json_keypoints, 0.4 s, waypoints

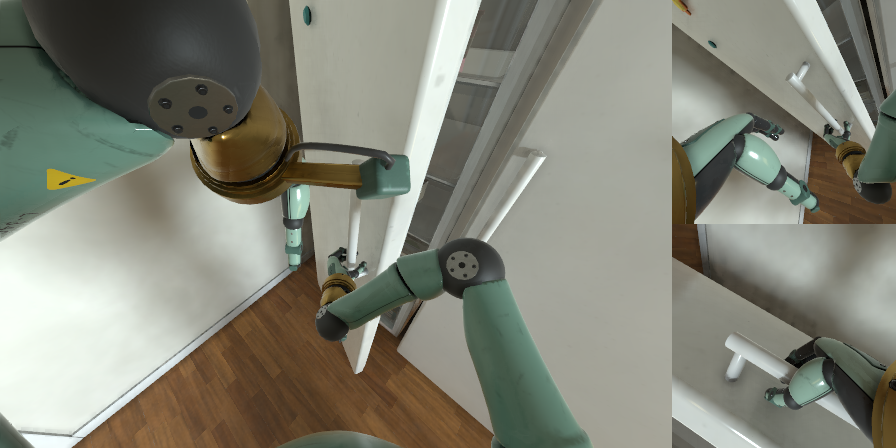R 465 -66 987, 59 -72 -36, 77 63 0, 17, tips 13 22 105, 18 52 106, 4 52 106. L 328 34 1239, 0 0 -100, -100 0 0, 81, tips 13 10 103, 18 -89 104, 3 -89 105. Camera 139 -3 1423, 72 -3 -69, -4 -100 0
{"right": {"points": [393.7, 20.6, 1029.5, 450.3, -78.0, 986.8, 479.2, -54.4, 986.9], "thumb": [13.1, 22.0, 104.9], "index": [17.7, 52.2, 106.0], "middle": [3.8, 51.6, 105.6]}, "left": {"points": [327.8, 33.9, 1358.7, 277.2, 34.0, 1238.8, 377.8, 34.0, 1238.6], "thumb": [12.7, 10.3, 103.3], "index": [17.8, -89.0, 104.3], "middle": [3.5, -89.5, 105.3]}}

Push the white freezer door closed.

{"right": {"points": [394.3, 21.6, 1029.2, 457.3, -71.8, 986.6, 473.4, -58.6, 986.7], "thumb": [12.7, 30.9, 104.9], "index": [17.8, 45.5, 105.8], "middle": [3.8, 42.0, 105.7]}, "left": {"points": [328.4, 35.0, 1358.5, 278.0, 35.1, 1238.5, 378.6, 35.1, 1238.5]}}
